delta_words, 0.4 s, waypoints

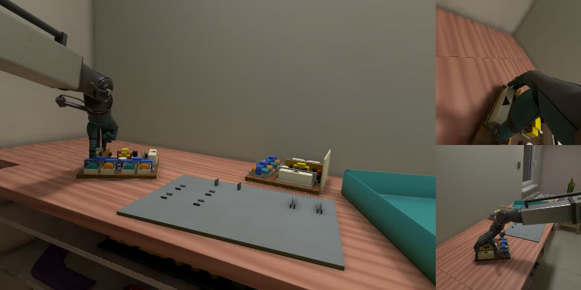R -360 195 834, -5 100 -1, -18 0 98, 89, tips 14 -5 122, 24 100 120, 6 99 123, -8 29 64, -17 31 56. Base. Camera 244, 1 18 98, 100 -6 0

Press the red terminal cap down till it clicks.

R up 21 near 1 open 3t501498500i500500499m500502500r499501505l500501512 B500500500
